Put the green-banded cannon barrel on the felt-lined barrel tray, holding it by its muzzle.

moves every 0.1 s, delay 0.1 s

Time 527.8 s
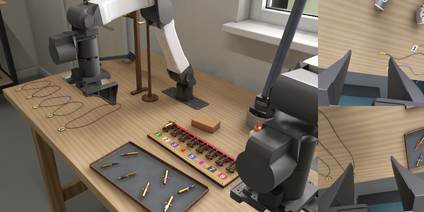C529 R457608460502600500565499424075 L553609347500600501565501424075

hold
R503500500
R509500501500500501490
R521501501
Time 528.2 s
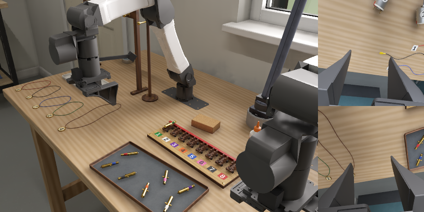C529 R458608460502600501565499424073 L553609347500600501565501424075

R535501500499500501481
R548501499
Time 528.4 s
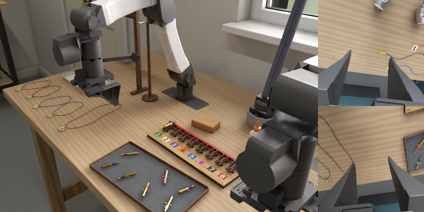C529 R463609460502600501565499424054 L553609347500600501565501424075

R556501500499500502490
R562503501
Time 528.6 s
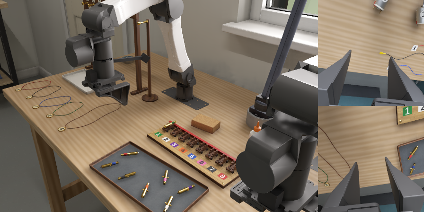C529 R472609460501600500565499424044 L553609347500600501565501424075

R564505503499501502490
R564508504
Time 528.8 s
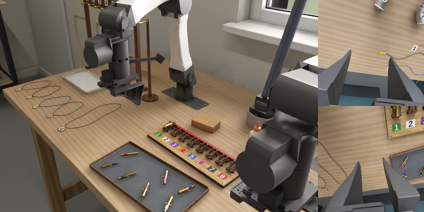C529 R483610459501600500565499424034 L553609347500600501565501424075

R563509504500501501490
R556515503500500501500
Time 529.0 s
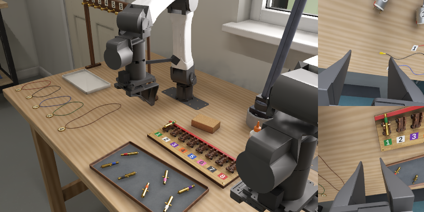C529 R494612460501600499565499424024 L553609347500600501565501424075

R547523503
R534525503
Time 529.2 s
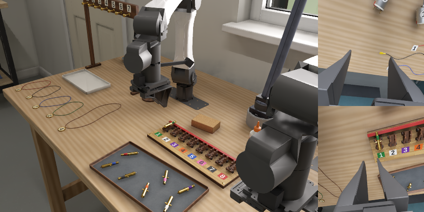C529 R503615460500600500565499424024 L553609347500600501565501424075

R522521502
R511513501
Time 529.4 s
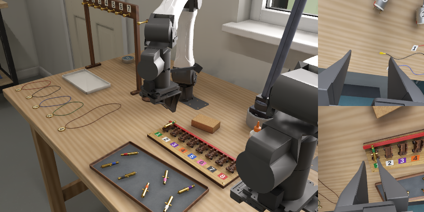C529 R507619460501600500565500424024 L553609347500600501565501424075

R505506500
hold
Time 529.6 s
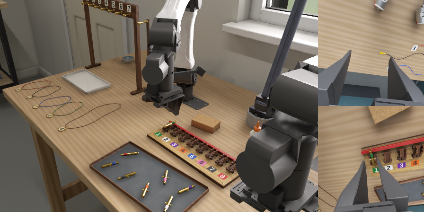C529 R508621460501600500565500424024 L553609347500600501565501424075

hold
R500501501
R501503501499499501500
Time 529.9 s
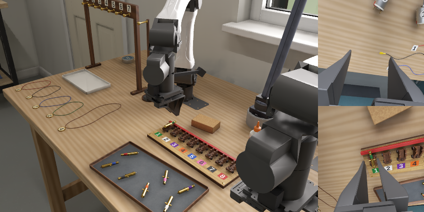C529 R509621460501600500565500424024 L553609347500600501565501424075

R501505501499498501500
R502510502499497500500
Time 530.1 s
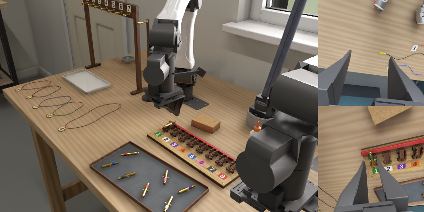C529 R509621461501600500565500424024 L553609347500600501565501424075

R503515503499496500500
R503519503500496499500
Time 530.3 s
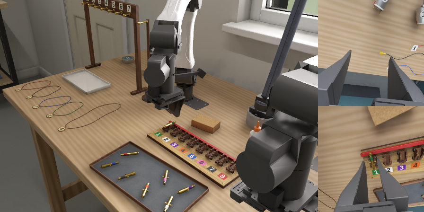C529 R509623461501600500566499425024 L553609347500600501565501424075

R503520503
R502518502
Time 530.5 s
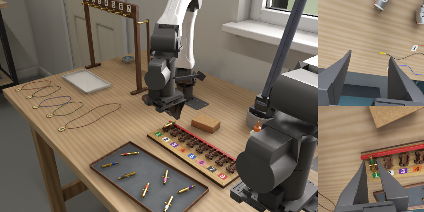C529 R509626461501600499567499426024 L553609347500600501565501424075

R502514503
hold
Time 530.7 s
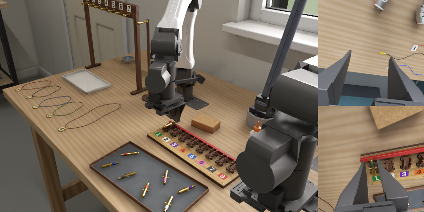C529 R509629461501600499568499427024 L553609347500600501565501424075

hold
hold
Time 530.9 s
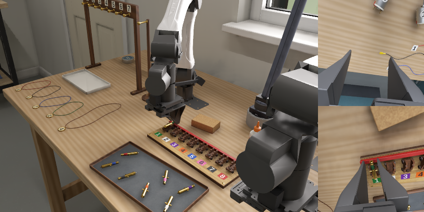C529 R509629462501600499568499427024 L553609347500600501565501424075

R502504502501499499476
hold
R502504501
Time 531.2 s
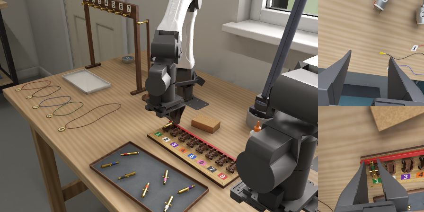C529 R509630462501600499568498426006 L553609347500600501565501424075

hold
R501502501
